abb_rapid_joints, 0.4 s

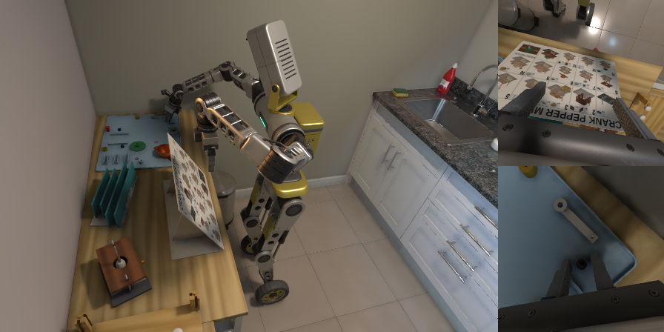R joints 83 76 -109 73 -99 47 39, 465 -586 21, 31 -21 -93, -56 -83 0, 32. L joints 132 45 -101 108 -57 99 -117, 364 174 344, 0 0 -100, 0 100 0, 110. Torso joints 477. Base. Camera 505 1008 1047, -25 -71 -66, -96 26 8
T_ROB_R: MoveAbsJ [83.4,75.8,-109.2,73.2,-98.7,46.9,38.6], vmax, fine, tool0;
T_ROB_R: g_MoveTo 31.7;
T_ROB_L: MoveAbsJ [131.7,44.9,-101.2,108.1,-56.5,98.8,-117.0], vmax, fine, tool0;
T_ROB_L: g_MoveTo 110.0;
Set_torso [477.3];
Set_base [0.0,0.0,0.0];

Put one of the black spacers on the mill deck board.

T_ROB_R: g_MoveTo 0.0;
